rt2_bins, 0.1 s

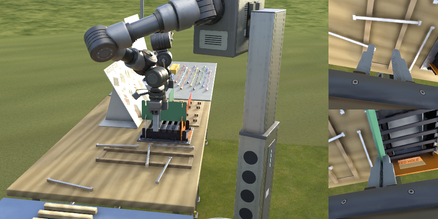R 310 95 178, -1 0 -100, 36 -93 0, 2. L 226 300 146, 0 0 -100, 35 -94 0, 33. Base. Camera -553 1608 708, 47 -83 -31, -87 -50 1

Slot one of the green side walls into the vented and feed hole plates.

0 128 128 124 128 128 128 254 128 128 128 128 128 128 178 128 128 128
